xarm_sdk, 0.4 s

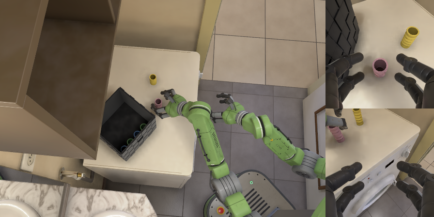R 551 -58 946, 77 7 -64, 9 -100 0, 55, tips 18 -36 147, 18 35 147, -18 36 147, -18 -36 146. L 713 108 933, 69 18 -70, 25 -97 0, 52, tips 18 34 147, 18 -34 147, -18 -34 147, -18 35 147. Camera 360 377 2234, 24 -19 -95, -64 -77 -1
right.set_servo_cartesian([551.4, -58.1, 945.6, -179.8, -50.5, 5.2])
right.set_gripper_position(372)
right.move_thumb(18.4, -35.8, 146.8)
right.move_index(18.4, 35.5, 146.6)
right.move_middle(-18.4, 36.3, 146.7)
right.move_ring(-18.4, -35.7, 146.3)
left.set_servo_cartesian([713.4, 108.4, 933.5, -179.8, -45.8, 14.2])
left.set_gripper_position(353)
left.move_thumb(18.4, 34.0, 146.5)
left.move_index(18.4, -34.4, 146.9)
left.move_middle(-18.4, -34.5, 146.8)
left.move_ring(-18.4, 34.6, 146.7)

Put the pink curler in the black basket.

right.set_servo_cartesian([551.2, -58.1, 945.7, -179.8, -50.5, 5.2])
right.set_gripper_position(375)
right.move_index(18.4, 35.8, 146.7)
right.move_middle(-18.4, 36.3, 146.6)
right.move_ring(-18.4, -35.4, 147.0)
left.set_servo_cartesian([735.5, 113.6, 911.2, -180.0, -46.0, 14.2])
left.set_gripper_position(290)
left.move_thumb(18.4, 30.3, 145.9)
left.move_index(18.4, -30.2, 146.2)
left.move_middle(-18.4, -30.3, 146.1)
left.move_ring(-18.4, 30.6, 146.0)
